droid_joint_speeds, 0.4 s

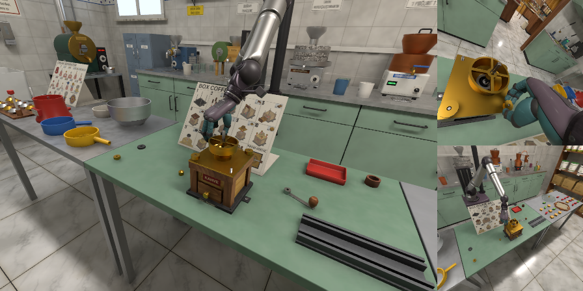R joints -55 38 -36 103 -23 27 79, 551 159 140, 0 0 -100, 86 -51 0, 16, tips 16 32 123, 23 63 124, 5 63 124, -10 40 58, -21 40 53. Torso joints 668. Base. Camera 1069 461 419, -78 -44 -45, -51 86 4

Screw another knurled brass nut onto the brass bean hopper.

[-0.08, 0.33, -0.14, -0.50, 0.44, 0.95, 0.69, 0.99, 0.000, 0.000, 0.000, 0.000, 0.000, 0.000, 0.000, 0.000, 0.000, 0.000, 0.001, -0.003, 0.000, 0.001, -0.003, 0.000, 0.000, 0.000, 0.000]
